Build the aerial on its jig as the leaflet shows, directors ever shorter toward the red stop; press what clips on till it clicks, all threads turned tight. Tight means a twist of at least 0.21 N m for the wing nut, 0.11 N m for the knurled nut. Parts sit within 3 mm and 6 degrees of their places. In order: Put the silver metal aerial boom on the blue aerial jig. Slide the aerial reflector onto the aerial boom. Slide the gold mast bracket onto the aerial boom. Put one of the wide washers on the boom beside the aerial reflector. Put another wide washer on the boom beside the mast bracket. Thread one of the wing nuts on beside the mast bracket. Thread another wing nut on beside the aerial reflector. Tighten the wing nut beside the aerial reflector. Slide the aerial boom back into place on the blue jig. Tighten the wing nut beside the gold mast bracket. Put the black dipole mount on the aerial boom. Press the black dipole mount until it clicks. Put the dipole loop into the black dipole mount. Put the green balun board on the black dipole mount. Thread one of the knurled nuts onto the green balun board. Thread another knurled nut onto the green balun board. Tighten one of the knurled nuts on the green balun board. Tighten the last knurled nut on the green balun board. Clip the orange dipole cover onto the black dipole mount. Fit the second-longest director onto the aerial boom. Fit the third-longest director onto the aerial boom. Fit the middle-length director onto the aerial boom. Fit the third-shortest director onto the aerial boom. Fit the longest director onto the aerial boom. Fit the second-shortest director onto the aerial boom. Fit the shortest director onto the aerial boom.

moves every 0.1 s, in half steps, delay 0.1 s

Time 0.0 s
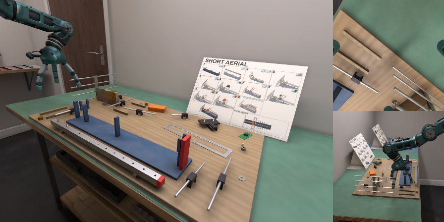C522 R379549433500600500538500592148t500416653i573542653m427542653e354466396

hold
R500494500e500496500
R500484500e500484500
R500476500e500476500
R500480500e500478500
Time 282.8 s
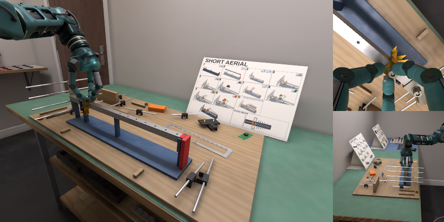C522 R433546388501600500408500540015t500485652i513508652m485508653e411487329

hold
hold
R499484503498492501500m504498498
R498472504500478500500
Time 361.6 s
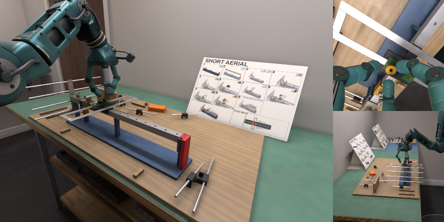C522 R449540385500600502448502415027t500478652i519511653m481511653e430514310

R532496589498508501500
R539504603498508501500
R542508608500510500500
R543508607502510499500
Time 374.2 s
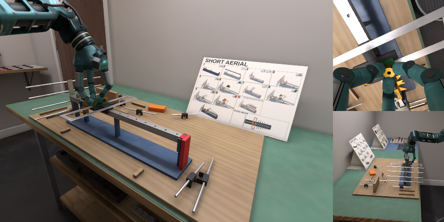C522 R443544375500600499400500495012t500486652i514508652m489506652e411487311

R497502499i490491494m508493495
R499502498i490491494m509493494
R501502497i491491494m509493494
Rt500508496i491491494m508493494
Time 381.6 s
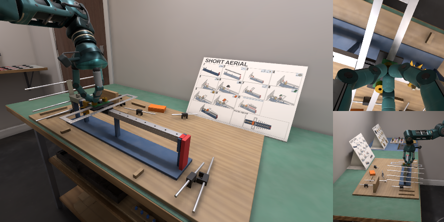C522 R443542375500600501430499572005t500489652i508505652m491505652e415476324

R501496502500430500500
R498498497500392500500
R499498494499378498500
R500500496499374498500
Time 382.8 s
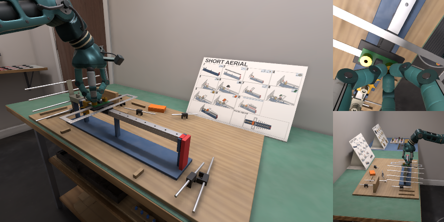C522 R443542375500600500430500429005t500489652i509505652m491505652e412492300

R500514500498618501500
R498514501498626501500m499501501
R498512501497628499500i500500501
R498512501497628499500
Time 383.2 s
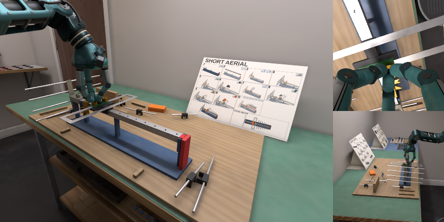C522 R443542375499600501400499506005t500489652i510506652m492505651e412486312

R499512503497628499500m498501502
R499510503497614499500m497502502
R500500500497568499500m496502503
R500494500497510499500i501501502
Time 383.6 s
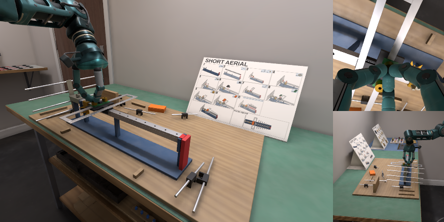C522 R443543375500600501428499569004t500489652i508505651m491505652e415477322

R501494502499446498500m499500500
R500496500500400500500m501499499
R499498494500380500500i500500499
R500498496499376498500
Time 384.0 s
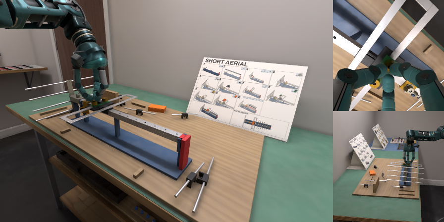C522 R443542375499600500405499531006t500489652i509505653m490506653e413481318

R501500497501376497500
R502502499502376499500
R502502499501378502500
R503500501502392499500
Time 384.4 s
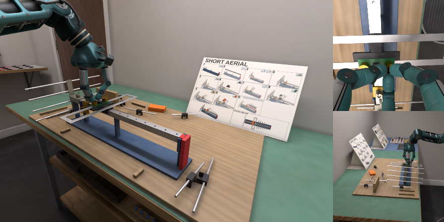C522 R443542375500600499416499446006t500489652i509505652m490506653e411491304

R503498501502434499500
hold
R500500500501496502500
hold
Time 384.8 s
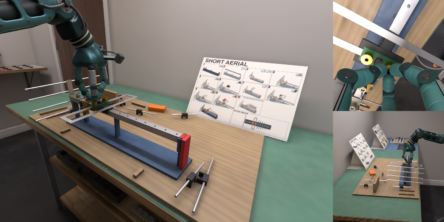C522 R443542375500600500444500417006t500489652i509505652m490506653e412493298

hold
R499510498
R498516497500508500500
R498514497498546501500
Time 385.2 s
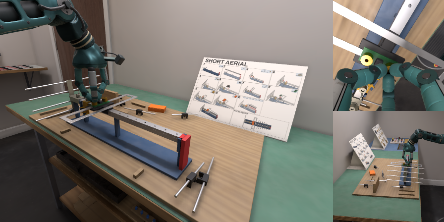C522 R443542375500600500444500417006t500489652i509505652m491505652e412493298

R498514497498586501500
R499514498497612499500
R498510501497622499500i503502502
R498510501497626499500t500504498i498499499m505497497
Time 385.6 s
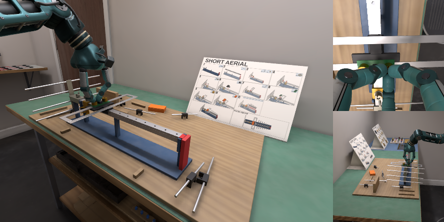C522 R443543374499600500403499475004t500489652i507504651m491505652e411489306

R498510501499628498500t500508496i492496496m510494494
R498510501499628498500t500511495i488493493m515492491
R502508499497624499500t500511494i487493492m516491490
R501502497497586502500
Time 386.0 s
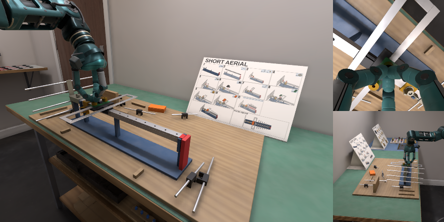C522 R443543375500600501414500551000t500491651i505503650m493504651e413482317

R500492496t500510495i490494493m514492491
R498492497498470501500t500509495i490494494m513492492
R498492497500414500500i491495494m512493492
R497496495500382500500t500497502i504502503m497502502
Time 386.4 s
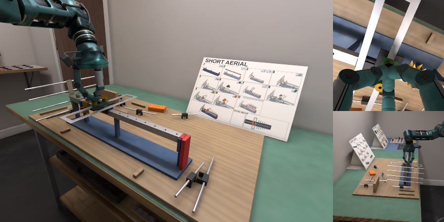C522 R443542375499600500419499559000t500492651i505503650m493504651e415478322

R498498497499376498500
R500500500499376498500
R503502501500376500500
R503502501503376501500
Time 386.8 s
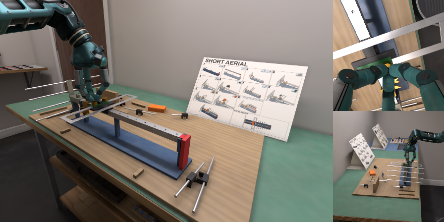C522 R443542375500600499407499464005t500489652i509505652m491505653e411490305

R502500499503380501500
R502504499503416501500
R502514499503462501500
R499516498500522500500
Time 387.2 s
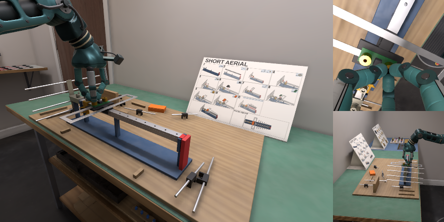C522 R443542374500600500444500417005t500489653i509505652m490506653e412493298

R497514499498576501500
R497512502498608501500i502501501
R497512502500622500500
R498512504500628500500
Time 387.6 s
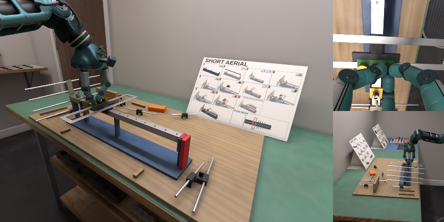C522 R443543374500600500409500458005t500489653i508505651m490506653e411491302

R499512503500628500500i502501502
R499512503498628501500
R499512503497628499500
R499506503497602499500i502501503
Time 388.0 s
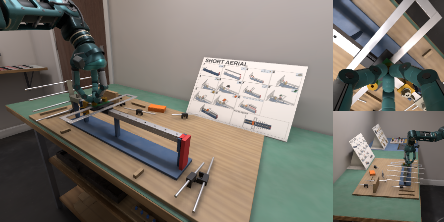C522 R443543374499600501416499555005t500489653i509505651m491505652e414480320

R501498502497554499500
R501494502497490499500i503502503
R501496502500428500500
R499498498500392500500
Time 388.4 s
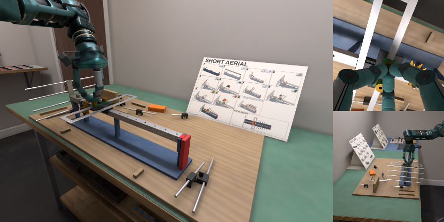C522 R443542375499600500416499554006t500489653i510506654m490506653e414480320

R499498494500378500500i500500499
R500498496500376500500
R501500497502376499500i499499499
R501502502502376499500
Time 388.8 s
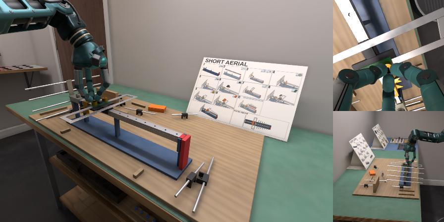C522 R443542374499600499405499470006t500489653i510506653m490506653e411489306

R502502499502378499500
R502504499502402499500
R502510499502448499500
R500516500501504502500
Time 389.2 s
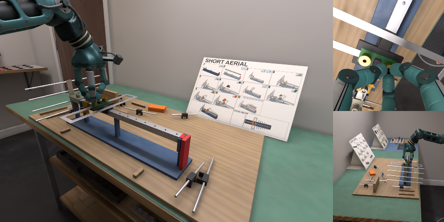C522 R443543375501600500444500417006t500489653i510506653m490505653e412493298

R500512500501562502500
R498512501498600501500
R498512501498620501500
R498510501498626501500i500500499
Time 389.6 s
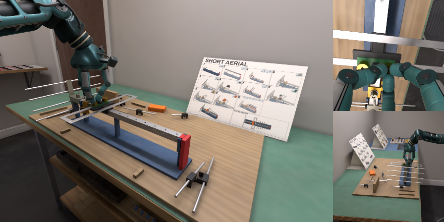C522 R443543374499600500407500463006t500489653i510506653m491505652e411490304

R498510501497628499500
R500510500497628499500
R500510500497628499500
R502506499497612499500
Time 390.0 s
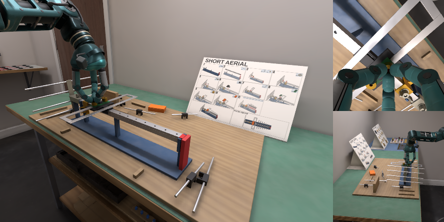C522 R443543375499600501408499539005t500489653i510506652m492505652e412484315

R501498497497568499500i499500501
R499492498497512499500t500501500m498501502
R500492500498446501500
R500496500500400500500m499500500
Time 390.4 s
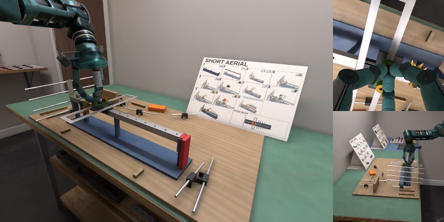C522 R443542375499600500420499560006t500489653i509505653m490506653e414479321

R500498496499380498500
R500498496499376498500m501500499
R501500497500374500500
R502502499500376500500
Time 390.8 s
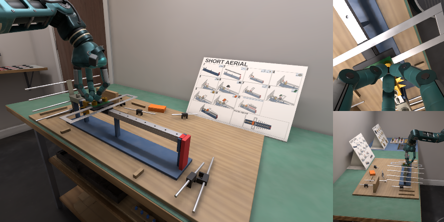C522 R443542375499600499403499476005t500490653i509505653m490505653e411489307

R502502499502380499500
R502500499503392501500
R502498499503434501500
hold
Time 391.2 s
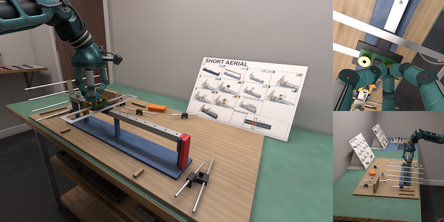C522 R443542375500600500442500418005t500490653i509505653m491505652e412493298

R500502500500496500500
hold
hold
R500510500
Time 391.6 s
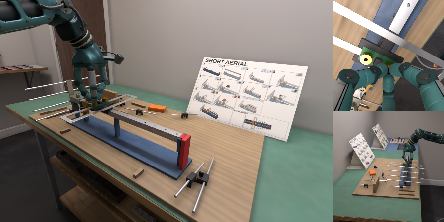C522 R443542375500600500444500417005t500490653i509505653m491505652e412493298

R499516498500508500500
R499516498500546500500
R497516499498586501500
R498514501498612501500i502501501
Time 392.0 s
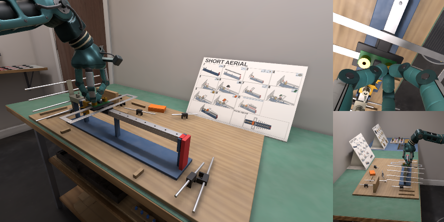C522 R443543374500600501428501430004t500490653i508505652m491505652e412492299

R498514501498622501500
R498514501498626501500m500500501
R498514501498628501500
R498514501497628499500m499501502
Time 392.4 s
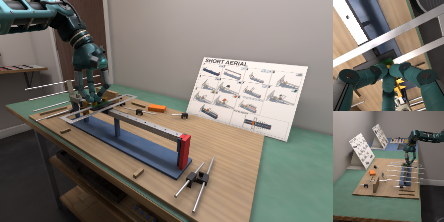C522 R443543375499600501402499520004t500490653i509505652m492505651e412485314

R500512500497624499500m498501502
R499506498497586499500i502501502
R499498498m496502503
R499496498498470501500
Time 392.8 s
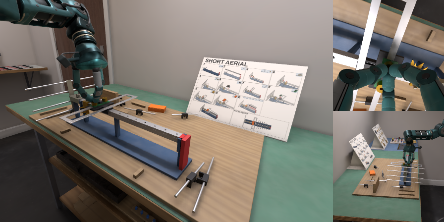C522 R443542375500600501431500572004t500490653i509505652m492505652e415477323

R499498498498414501500
R498498497497382499500m500500499
R498498497499376498500i500500499
R501500497502376499500
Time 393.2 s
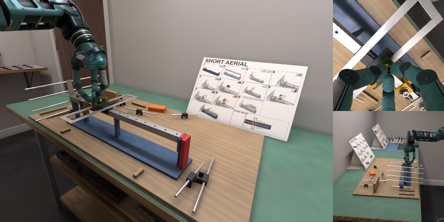C522 R443542375500600499400500507006t500490653i510506653m490506653e411486312

R502502499501376502500
R502500499500376500500
R502500499502380499500
R502506499503416501500i499500500
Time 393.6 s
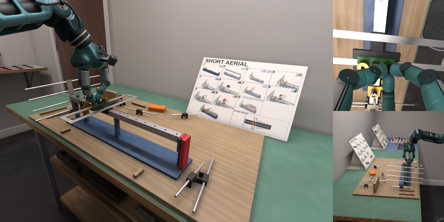C522 R443542375500600499424499435006t500489653i510506652m490506653e411491302

R501514502503464501500
R500516500501524502500
R499512498500574500500
R498512501498608501500t500499500
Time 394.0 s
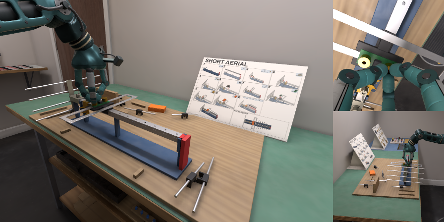C522 R443543374500600500432500426005t500490652i509505652m490506652e412493299

R498512501498622501500
R498512501498626501500m500500501
R498512501497628499500
R500510500497628499500
